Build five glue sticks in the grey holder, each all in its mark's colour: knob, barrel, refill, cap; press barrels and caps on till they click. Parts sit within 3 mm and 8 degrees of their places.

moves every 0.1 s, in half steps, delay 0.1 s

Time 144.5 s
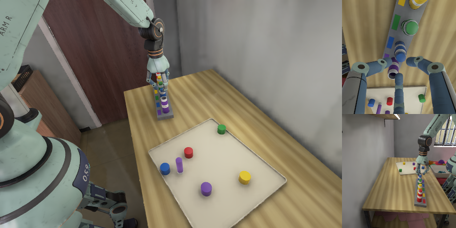C540 R477608417500600500600500496033t500476646i522512647m479513647e437487368

R516504397
R517508395
R519510396
R518510398
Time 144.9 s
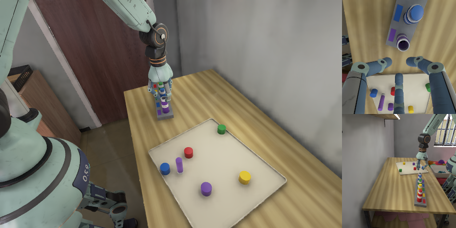C540 R481608395500600501600500495033t500476646i522512647m479513647e439480356

R516510397
R517510395
R516510397
R516508399
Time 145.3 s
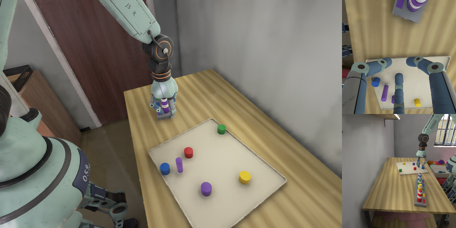C540 R485610372500600501600500496033t500476646i522512647m479513647e442477346

R516508397
R517510395
R517510395
R516512399
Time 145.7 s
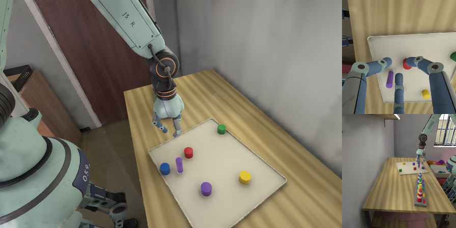C540 R489612350500600501600500496033t500476646i522512647m479513647e445476335

R515514407
R512516432
R508514456
R503508480
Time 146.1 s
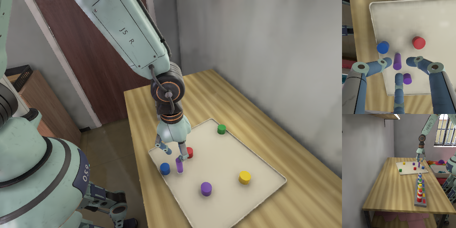C540 R492615330500600501600500496033t500476646i522512647m479513647e449478326

hold
hold
hold
R501514503
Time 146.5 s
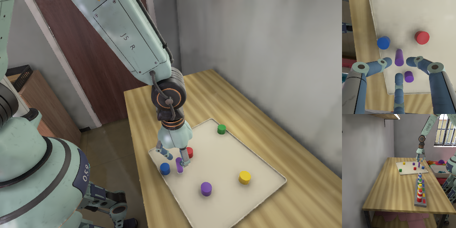C540 R492616328500600500600500496033t500476646i522512647m479513647e450478325

R501526503t500505500i495497500m504497500
R500528500
R500524500t500505500i495497500m505497500
R500514500t500505500i495497500m505497500
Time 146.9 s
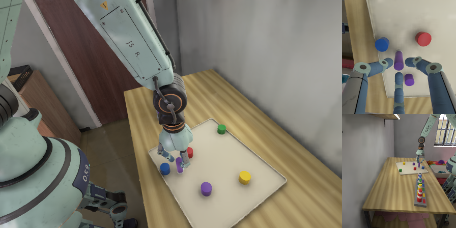C540 R492621328500600500600500496026t500479646i518511647m481511647e452481325

R500504500t500504500i495497500m505497500
Rt500505500i495497500m505497500
Rt500502499i496498498m504498498
Rt500507496i490494494m510494494
